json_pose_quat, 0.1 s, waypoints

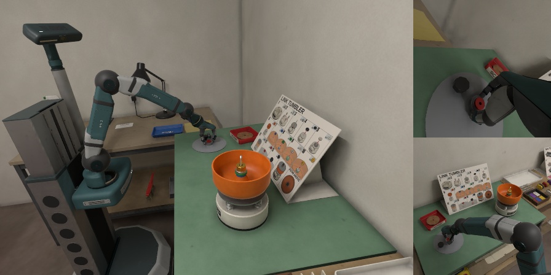R 567 211 19, 0 0 -100, 93 36 0, 20, tips 15 22 124, 15 70 125, 6 43 71. Camera 519 -873 575, 3 90 -44, 99 -7 -8
{"arm": {"position": [0.567, 0.211, 0.019], "rotation": [0.001, -0.566, -0.824, 0.001], "gripper": 0.020, "thumb": [0.015, 0.022, 0.124], "index": [0.015, 0.070, 0.125], "middle": [0.006, 0.043, 0.071]}}

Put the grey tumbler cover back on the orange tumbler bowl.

{"arm": {"position": [0.568, 0.212, 0.020], "rotation": [0.001, -0.568, -0.823, 0.001], "gripper": 0.006, "thumb": [0.016, 0.040, 0.119], "index": [0.017, 0.052, 0.120], "middle": [0.006, 0.043, 0.069]}}
